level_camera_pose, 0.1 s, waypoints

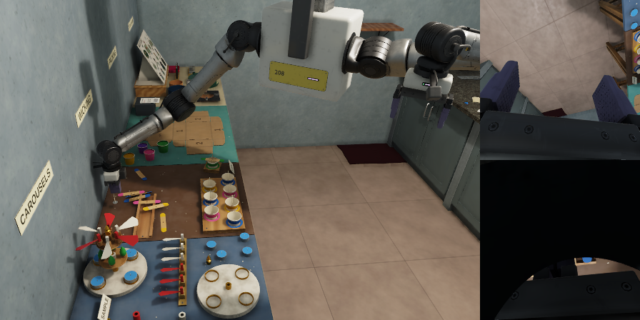R -471 910 1230, 0 100 0, -12 0 99, 1. L 432 373 824, 0 100 0, -88 0 47, 94. Base. Camera 1000, 1 53 85, 100 -3 0
R382728557500600500488500599001 L608593456500600500412500547094 B500500500

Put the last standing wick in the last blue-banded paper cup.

R391713555500600500488500599000 B501500500
